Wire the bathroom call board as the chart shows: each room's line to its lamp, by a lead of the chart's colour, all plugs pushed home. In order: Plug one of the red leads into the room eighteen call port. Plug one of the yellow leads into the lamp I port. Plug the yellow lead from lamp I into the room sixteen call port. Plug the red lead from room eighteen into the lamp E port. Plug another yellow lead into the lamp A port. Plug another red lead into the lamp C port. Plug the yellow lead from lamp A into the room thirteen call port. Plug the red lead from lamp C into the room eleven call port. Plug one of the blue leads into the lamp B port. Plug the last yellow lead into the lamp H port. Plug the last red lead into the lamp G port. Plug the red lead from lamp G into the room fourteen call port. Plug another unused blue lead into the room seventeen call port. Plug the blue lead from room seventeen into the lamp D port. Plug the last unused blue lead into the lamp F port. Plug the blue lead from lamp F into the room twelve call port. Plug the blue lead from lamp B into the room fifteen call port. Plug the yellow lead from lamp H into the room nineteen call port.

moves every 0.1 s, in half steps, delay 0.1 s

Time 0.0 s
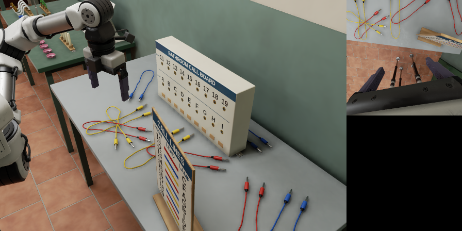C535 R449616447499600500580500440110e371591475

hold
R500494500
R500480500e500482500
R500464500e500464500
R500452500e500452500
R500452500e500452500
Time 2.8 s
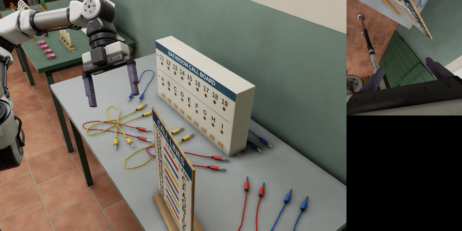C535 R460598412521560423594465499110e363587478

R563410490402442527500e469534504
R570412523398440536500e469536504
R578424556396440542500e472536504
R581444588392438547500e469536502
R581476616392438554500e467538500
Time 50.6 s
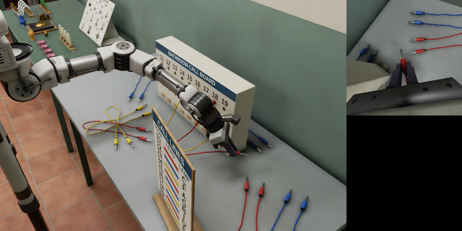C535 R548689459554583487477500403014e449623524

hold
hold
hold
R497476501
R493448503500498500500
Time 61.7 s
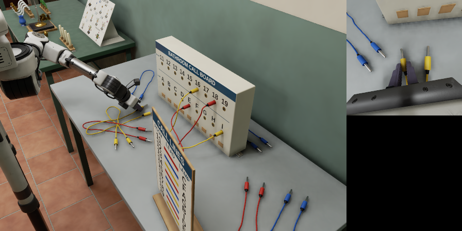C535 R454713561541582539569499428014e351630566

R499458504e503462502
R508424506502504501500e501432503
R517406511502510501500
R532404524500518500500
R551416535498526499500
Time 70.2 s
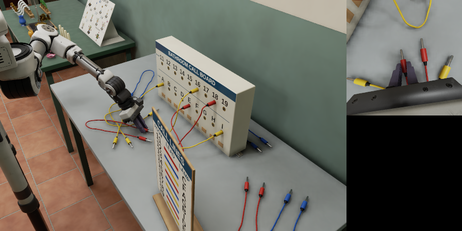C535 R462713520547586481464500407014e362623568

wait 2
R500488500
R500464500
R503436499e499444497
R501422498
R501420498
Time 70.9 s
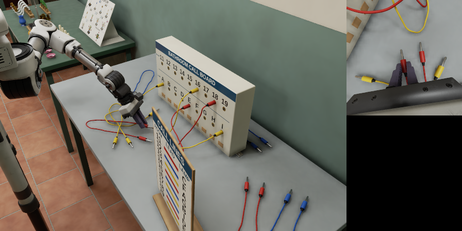C535 R463704520547587482464500407014e362618568

R500426500
R500440500
R500456500e493464493
R501478498
R501492498
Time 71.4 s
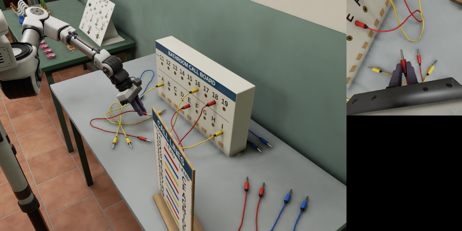C535 R463689520547587482464500407014e359604566

hold
hold
hold
R500478500503500499500
R502454504503496499500
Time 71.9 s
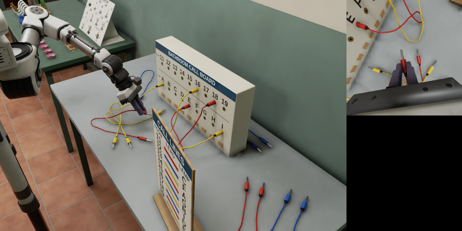C535 R463689520547587482464500407014e359604566

R508438517501480498500e489458488
R516440533499464497500e492460487
R523460552499450497500e500474493
R528486562499440497500e511500502
R531510565501436496500e528520509
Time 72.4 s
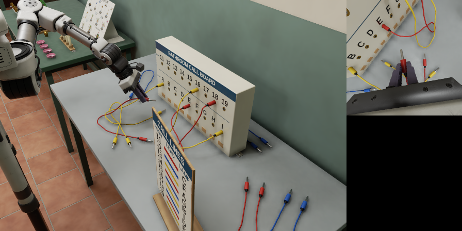C535 R466676528551586495490501401014e357596564

R533524561501436496500e541534514
R543536558502436494500e562548516
R552544555502438494500e574558516
R557548551502450497500e580558511
R555546547502466497500e566548506
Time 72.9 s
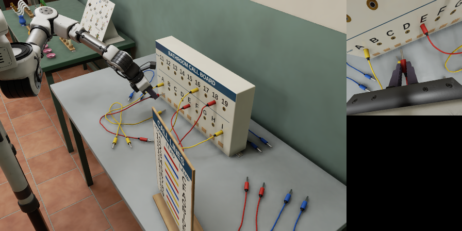C535 R478685544548584525546500411014e373608567

R546538536501482498500
R532528524501492498500
R518514512
hold
hold
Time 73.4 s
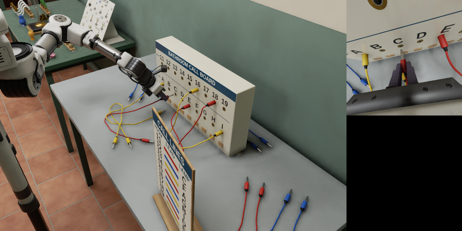C535 R485691550546583530553500415014e380613568

hold
R504502501
R509502504
R516500508
R519500511
R519500511
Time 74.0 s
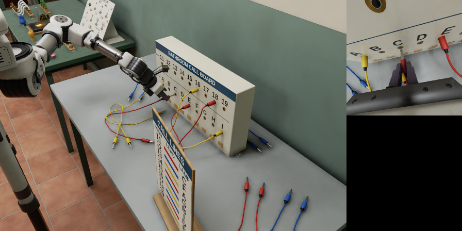C535 R487691551546584530553500415014e382614567

R518500512
R519500511e514496497
R518500510e514494497
R518500510
R516500508
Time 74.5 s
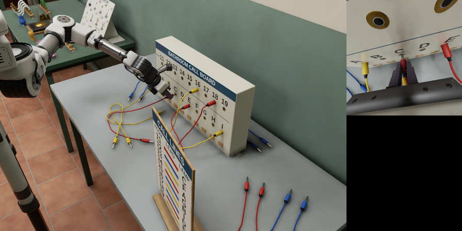C535 R491691553546584530554501416014e384614567

R519500511
R523500513
R526500515
R529500518501502496500
R526498515
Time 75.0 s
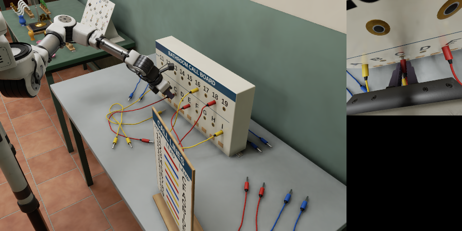C535 R492692554545584529554501416014e386614567

hold
R511498505
R506498502
R504498501
hold
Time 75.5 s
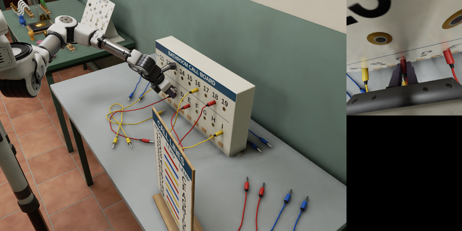C535 R494692555545584529553500415014e386614567

hold
hold
R500500500500500500500
hold
hold
hold
R500500500500500500513
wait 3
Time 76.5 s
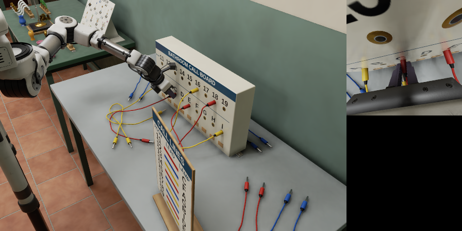C535 R494692555546584529554500416020e386615567

R497494498
R488478489
R475460480500496500500
R461448469500492500500e479464498
R451452459500486500497e477462499
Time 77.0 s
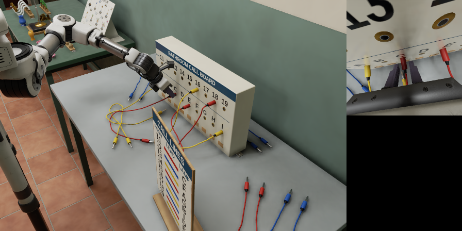C535 R490686552545584530555500416027e383610567

R443466449500480500500e488470497
R439486444500474500500e496486499
R437504443500472500500e508498498
R439522444500474500500e514512500
R441538448499476502500e522524500
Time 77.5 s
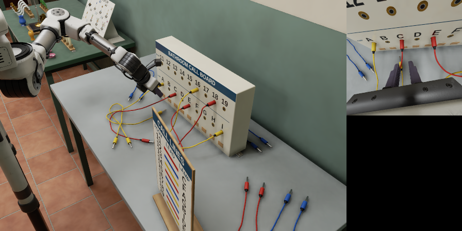C535 R475681539539584538570500429024e382607567

R447552457499478502500e522536503
R457566471500482500500e523544501
R470576487500486500500e519552501
R489580509500490500500e512550501
R509572530e504540501
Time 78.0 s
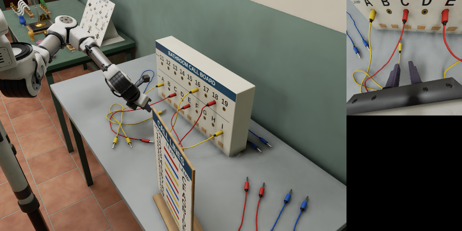C535 R465696531532584543581500441024e387618567

R527554550500498500500e503522499
R538532562500498500515
R543516565
R541506560
R533500547
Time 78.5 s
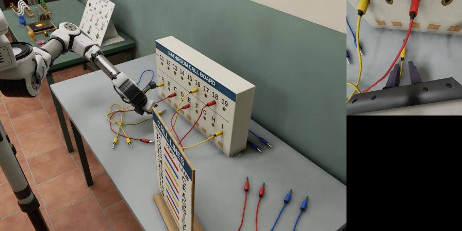C535 R472707545531584544582500443024e387622567

R522500532e503492499
R511500515e506490499
Re503496499
hold
hold
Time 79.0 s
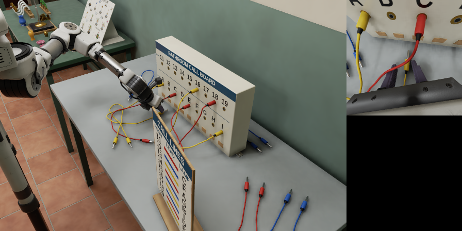C535 R476707550531584544582500442039e387621567

hold
hold
R507508500502502501500
R512516501502504501500
R510524500500504500500
R503524499
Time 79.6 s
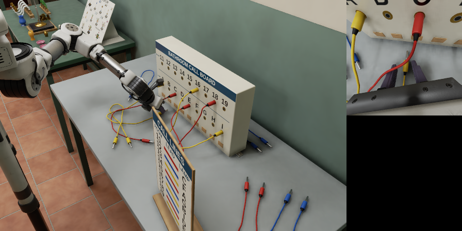C535 R478710550532584544581500441039e389623567

R500520500
R500516500
R500510500
R500506500
hold
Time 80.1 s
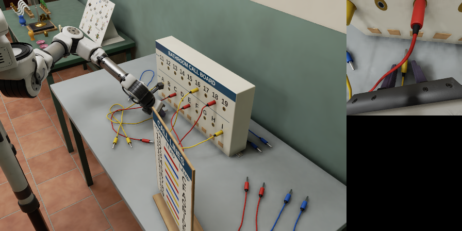C535 R478713550532584544581500441039e389626567

hold
R500502500500500500462
hold
hold
hold
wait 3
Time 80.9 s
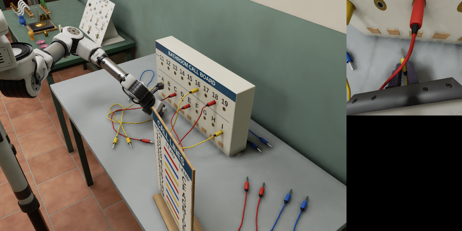C535 R478713550532584544580500441014e389626567

hold
hold
hold
R489492480500508500500
R476482457500516500500e489478502
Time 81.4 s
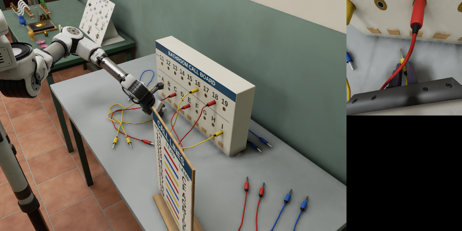C535 R477713549533584543580500439014e388626567

R469464435500528500500e481460504
R469448428502536501500
R476430435500536500500
R485414451500532500500e470428499
R493402476499522502500e467416495
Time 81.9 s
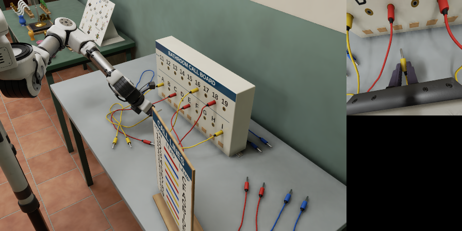C535 R471701535543584534562500422014e384617567

R500396493499516502500e466412489
R508396510e463418487
R513400523500504500500e461448490
R520406538500502500500e462478496
R531414547
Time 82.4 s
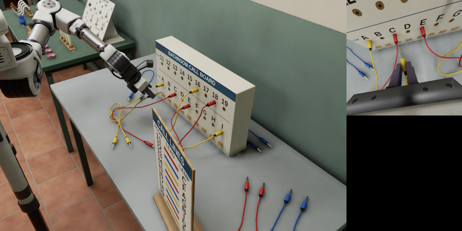C535 R473673537546584529554500416014e373597565

R543434554
R552458555
R549484545e523500499
R539498531e523500499
R521502515e514502500
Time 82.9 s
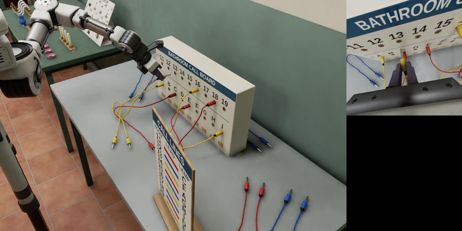C535 R483663548546584529554500416014e374595564

hold
R502500501
hold
hold
hold
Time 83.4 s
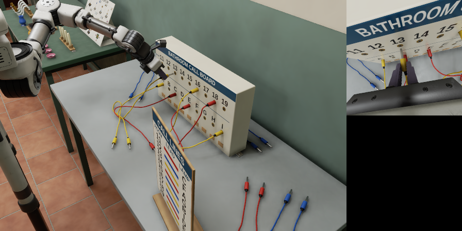C535 R485664549546584529554500416014e376596564

R503500502501502498500
R510500507502502497500
R515500510
R519500511
R519500511
R519498511
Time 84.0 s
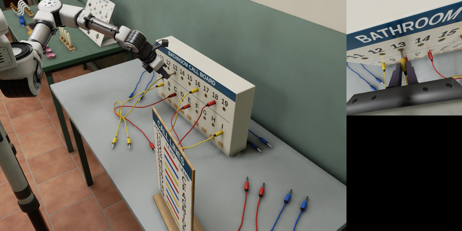C535 R488664551547583530553500415014e377597565

R518498510
R519498511
R519498511
R518498510e511498498
R521498512
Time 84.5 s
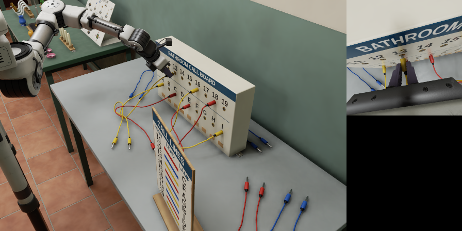C535 R491664553546584529553500416014e380598565

R523500513
R519500511
R518498510
R519498511
hold
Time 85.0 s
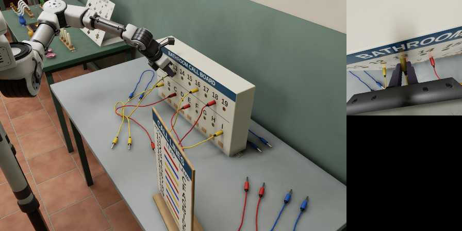C535 R493664555546584529553500416014e382598564

R514500507
R509500504
R508500503
hold
hold
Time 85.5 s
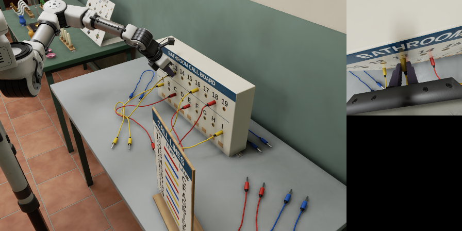C535 R493664555546584530554500416014e382598565

R500500500500500500500
hold
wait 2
R502500501500500500518
hold
hold
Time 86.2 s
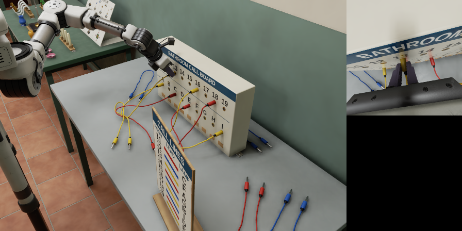C535 R493664555546584530554501416014e382598565

hold
R500502500
hold
R496494495
R488476489499502497500
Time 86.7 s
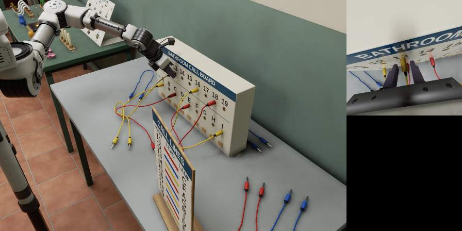C535 R493664554546584530554500416032e382598565

R477452477501510496500
R466432457501522498500
R462432442500538500500e447504503
R469454433499552502500e451524508
R476488428499562502500
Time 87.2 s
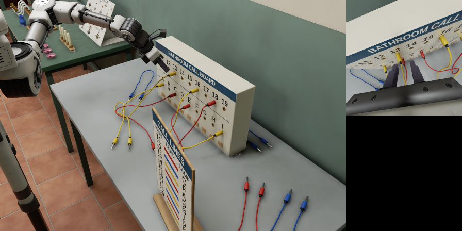C535 R485650543553583518532500405032e370597565

R480520423501566503500
R478544422501566503500
R480558423501566503500e489556512
R482564427499566502500e499554509
R482566430500566500500
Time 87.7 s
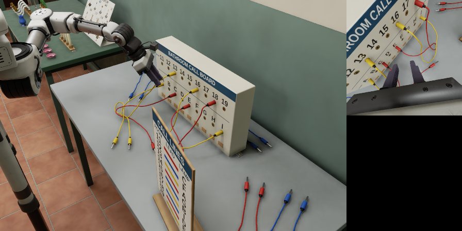C535 R481658526554584491481501402032e367607567

R483570433502564501500
R485574434502564501500
R485580437501566503500
R485586441500566500500e536568498
R485590444500566500500e542562495
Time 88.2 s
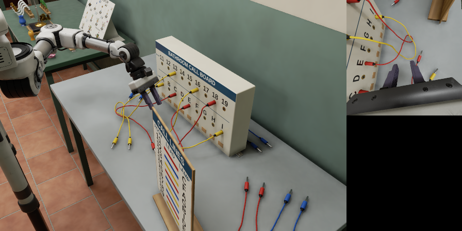C535 R477679508538584461427501431032e373626568

R486594447500564500500e543562493
R488596450500558500500e546562490
R493592461500544500500e542554488
R498580472500528500500e532544488
R500562483500514500500e521532490
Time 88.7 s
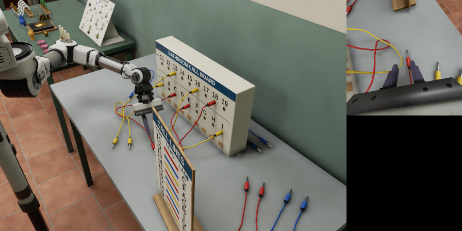C535 R474702497518584449405501469032e383640566

R500542490500506500500
R501522496
hold
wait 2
R497502498499500502495
R492504494497500501500
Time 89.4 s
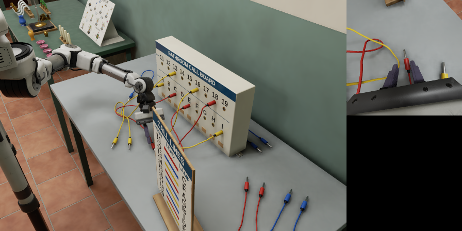C535 R474708495517584448404501471032e385643565

R490508490496500499500
R490508490496500499500
R493514495
R498520499
R500520500
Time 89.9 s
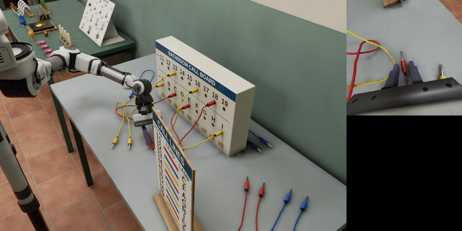C535 R472710494517582446404500471027e383646565

R500516500
R500510500
R500506500
hold
R500506500500500500473
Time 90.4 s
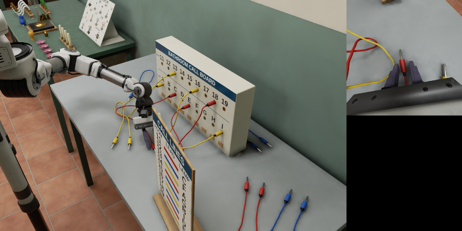C535 R472713494517582446404500471027e383648564

hold
hold
hold
hold
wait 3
R502482501502498501500
